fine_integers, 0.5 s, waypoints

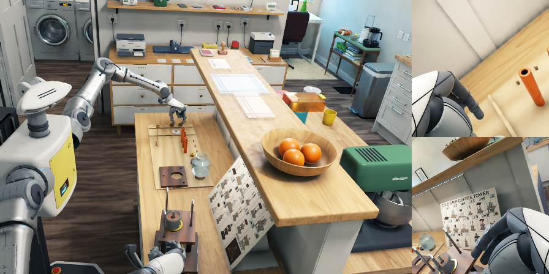R 524 -359 1091, -29 82 -50, 95 33 0, 19, tips 16 33 134, 25 69 135, 6 68 135, -11 69 131. L 485 782 885, 1 -1 -100, -99 -13 0, 21, tips 14 -25 134, 17 -76 135, 7 -47 81, -11 -43 72. Base. Camera 591 -1080 1888, 3 86 -50, 100 1 8
52438,-35879,109072,-12657,-17739,-7304,1916,1568,3305,13410,2479,6861,13548,649,6823,13493,-1129,6934,13137,48521,78162,88548,23558,-20765,128,2058,1432,-2495,13449,1678,-7649,13527,669,-4697,8054,-1063,-4337,7176,0,0,0

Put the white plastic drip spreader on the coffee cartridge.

52413,-35870,109081,-12642,-17737,-7312,1927,1605,3277,13416,2455,6848,13575,648,6841,13501,-1132,6945,13140,47637,79425,85448,23627,-20719,32,2075,1407,-2416,13406,1664,-7671,13529,656,-4740,8035,-1062,-4339,7202,1,-2,1
